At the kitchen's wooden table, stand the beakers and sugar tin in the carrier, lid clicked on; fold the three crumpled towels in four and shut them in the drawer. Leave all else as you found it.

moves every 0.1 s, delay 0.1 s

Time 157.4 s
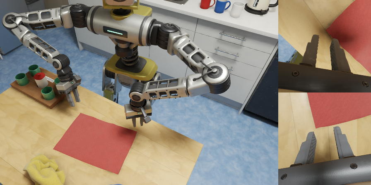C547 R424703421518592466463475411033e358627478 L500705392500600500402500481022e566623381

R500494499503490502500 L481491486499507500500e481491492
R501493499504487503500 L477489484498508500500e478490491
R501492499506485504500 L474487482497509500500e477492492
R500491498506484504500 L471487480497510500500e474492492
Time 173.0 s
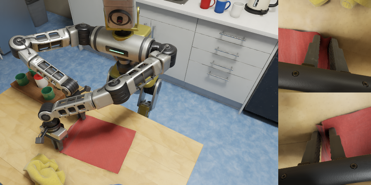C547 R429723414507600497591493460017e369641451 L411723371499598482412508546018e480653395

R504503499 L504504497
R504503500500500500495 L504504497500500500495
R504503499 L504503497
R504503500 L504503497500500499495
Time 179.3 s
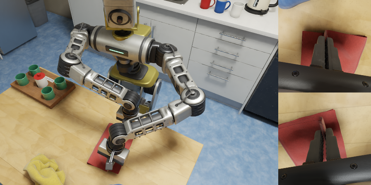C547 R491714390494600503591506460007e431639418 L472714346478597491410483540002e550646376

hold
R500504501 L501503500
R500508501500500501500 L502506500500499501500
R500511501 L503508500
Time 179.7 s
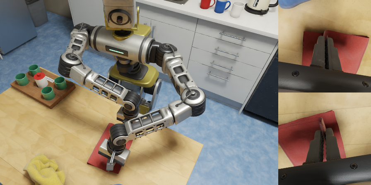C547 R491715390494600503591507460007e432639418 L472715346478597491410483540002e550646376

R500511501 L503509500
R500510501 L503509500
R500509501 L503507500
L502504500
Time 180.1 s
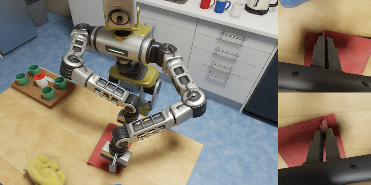C547 R491719390493600502591507460007e433642418 L474719346477597491410482539002e552648376

R500502501
hold
hold
L500500500
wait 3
L500500500
hold
hold
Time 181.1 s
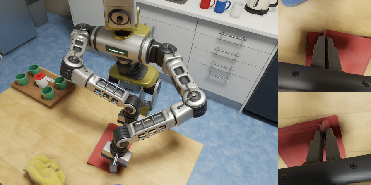C547 R491720390493600502591507460007e433642418 L474719346477597491410482539002e552648376

hold
R500501500500499500515 L500501499500500500519
hold
R500501500501500500500
R500500500
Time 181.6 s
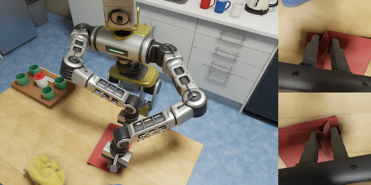C547 R491720390493600503592507461022e433643418 L474719346477597491410482539021e552648376

hold
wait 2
R503499498499500499500 L502500499
R506499497499500498500 L504501498
R509499496498500496500 L507501496
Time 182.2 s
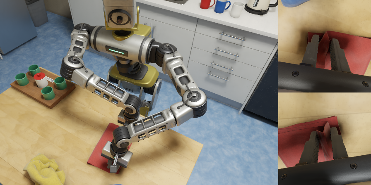C547 R492720390494600503592507460022e433643418 L475719346477597491410482539021e552648376

R512499495497500494500 L510501496
R513496494497500492500 L512500496
R513493495497500492500 L513499496
R509489498497500494500 L514495496500500498500
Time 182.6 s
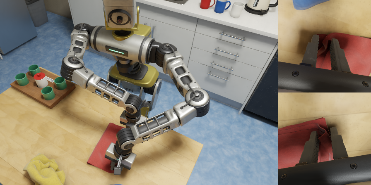C547 R497719388504600498592496460022e432643418 L479719344477597491410482539021e556648377

R505484500498500496500 L514492497499500495500
R500482502 L512489500499500492500
R496482505 L510487502500501490500
R492483507 L509484502501501490500
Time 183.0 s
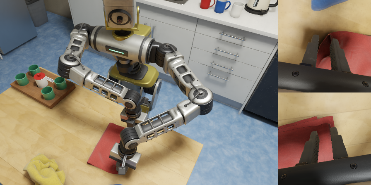C547 R499713388508600496591491461022e430640418 L484716343484598490409489539021e557646378

R489484508501501501500 L508483503501500491500
R488484509501500502500 L505483504501500494500
R487485509501500503500 L502483504502500497500
R486486510501500503500 L501482504503500499500
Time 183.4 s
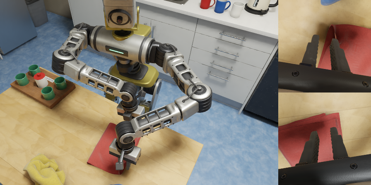C547 R494705392507600496592493460022e424633419 L488708345497600491408500540021e555641377

R486486510501500502500 L501482504503500499500
R486485509501500502500 L501482505503500499500
R487485509501500502500 L500482505503500499500
R487486509501500502500 L501483504502500499500
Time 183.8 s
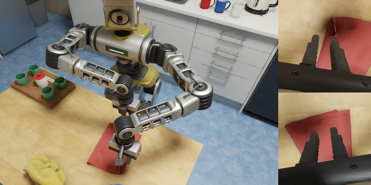C547 R488698396503600498592496460022e419629421 L488700346498600496408500540021e555638378

R488488509501500502500 L501484504502500499500
R490489508501500502500 L500486504502500499500
R491490506501500502500 L500489503502500499500e498492501
R493493504 L500492502
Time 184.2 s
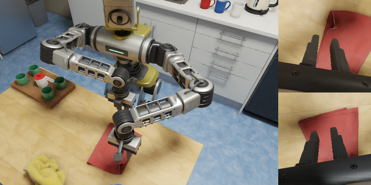C547 R483693400501600499592499460022e415625423 L488694348499600499408500540021e555635378

R495495503 L501494501
L500497501
hold
L500500500
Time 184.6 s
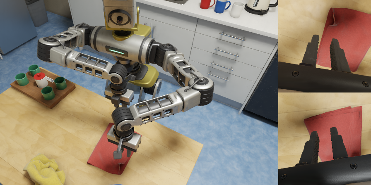C547 R481691401500600499592500460022e414625424 L489691349500600499408500540021e555634378

hold
R500500500500500500528 L500500500501500500540
R499500501 L500501501501499500540
R497499501 L500502502500497500540
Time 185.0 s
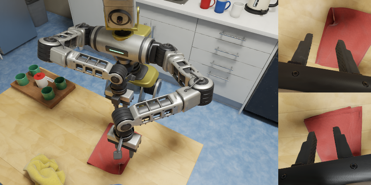C547 R481691401500600499592500460050e414625424 L489691349500600500408500539061e555634378

R495499501500499500500 L500503503500494500540
R493498502 L500503504500491500534
R490498504500498500500 L500504505500488500500
R488497505500497500500 L499505506500485500500
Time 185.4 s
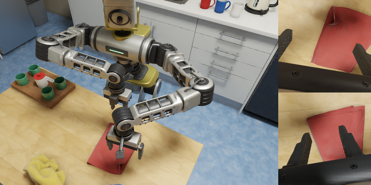C547 R478690402500600499592500462050e410624425 L489693351500600500404500527110e555635378

R486497505500497500500e488495505 L499507507500483500500
R486496505501498500500 L500507508500482500500
R485496505501498500500 L500507508500481500500
R485496505500497501500 L499508509500481500500
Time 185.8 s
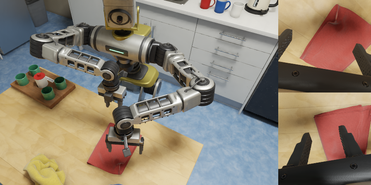C547 R473689404500600500594500465050e406623427 L488695353500600500400500504110e556635378

R485496505500497501500 L499508509501481500500
R485496505500497500500 L500507508501481500500
R484497505500497500500 L500507508500481500500
R484497505500497500500 L499508509500481500500
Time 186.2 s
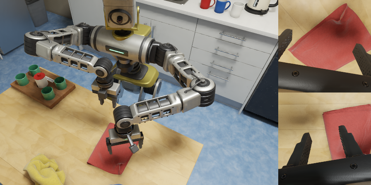C547 R466687407500600500595500469050e400622430 L488699357500600500403500475110e557636378

R485496505500497500500 L499508510500481500500e502499501
R485496505500497500500 L499508510500481500500e501497501
R485496506501497500500 L499508511500481500500
R485496506501497500500 L499509511500481500500
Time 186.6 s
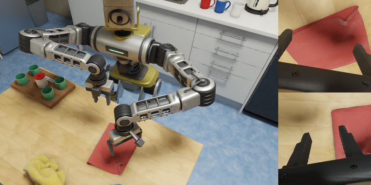C547 R460686409500600499597500474050e393622433 L488702362500600500415500448110e557636379

R485497505 L499510512500481500500
R485497505500498501500 L499509512500481500500
R485496505500497501500 L498509512500481500500
R485496505500497500500e487497512 L498510512500481500500
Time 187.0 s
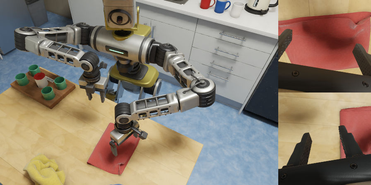C547 R452684412499600500598501478050e386622439 L487707367500600500436500423110e557637378

R484496505500497500500 L499511511500481500500
R485496506500497500500 L499512510500482500500
R486497505500497500500 L499514508501487501500
R487497504 L499516506500493501500
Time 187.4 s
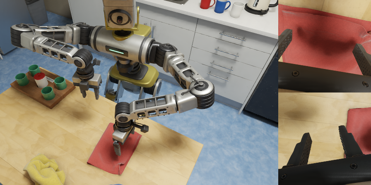C547 R446682414500600500598500482050e381622443 L487712371500600500456500410110e557639378

R490498503501498500500 L500516503500497500500
R492498503 L500515502
R494499502500499500500 L500512500
R496499501 L500509500
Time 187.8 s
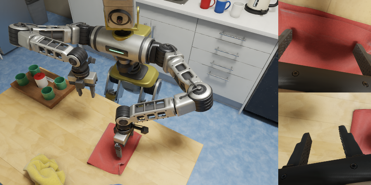C547 R442681416500600500599500485050e377623447 L487719373500600500460500408110e556642377

L500505500
hold
hold
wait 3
L500501500
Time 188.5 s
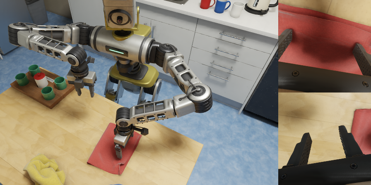C547 R441681416500600500599500485050e377623448 L487720373499600500460500408110e556643377

hold
L500501500
hold
L500501500
hold
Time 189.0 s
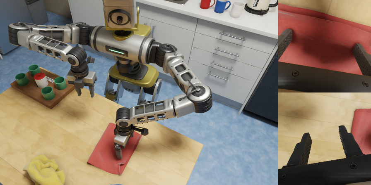C547 R441681416500600500599500485050e377623448 L487720373499600500460500408110e556643377

L500501500
L500501500
L499501500
L497501501
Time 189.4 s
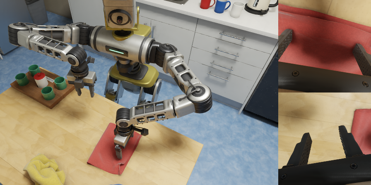C547 R441681416500600500599500485050e377623448 L487721373500600500460500408110e556643377

L495501502
L495501502
L495501502
L495501502
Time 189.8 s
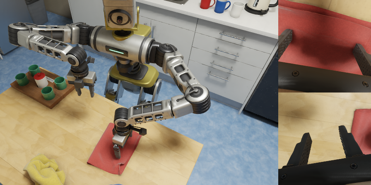C547 R441681416500600500599500485050e377623448 L485721374500600500460500408110e554644377

L495501502
L495501501
L496501501
L496501502
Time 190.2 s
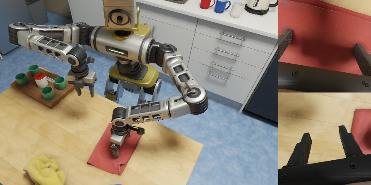C547 R441681416500600500599500485050e377623448 L483722374500600500460500408110e552644376

L496500502
L498500501
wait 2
L500501500
L500502500
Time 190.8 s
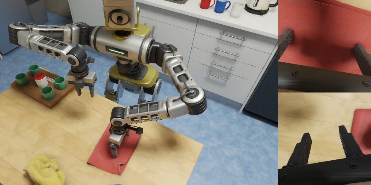C547 R441681416500600500599500485050e377623448 L482722375499600500460500408110e551644376

L500503500
L500503500
hold
L500503500
L500504500
hold
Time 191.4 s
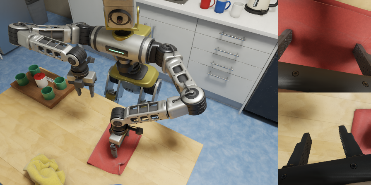C547 R441681416500600500599500485050e377623448 L482723375500600500460500408110e550644376

hold
L498504501
L496504502
L495504502
L495504502
